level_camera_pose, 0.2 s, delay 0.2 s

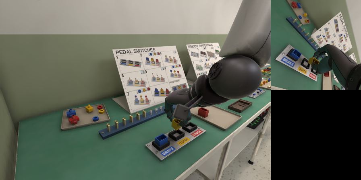R 133 254 390, 17 94 29, -55 -15 82, 17, tips 15 31 123, 23 62 125, 6 62 125, -10 43 56, -22 41 51. Base. Camera 330, 0 36 93, 100 0 0
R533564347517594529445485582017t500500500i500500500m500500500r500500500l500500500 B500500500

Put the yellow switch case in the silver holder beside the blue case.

R534567347519593531444484582002t503521492i498488496m500490495r500499500l501500500
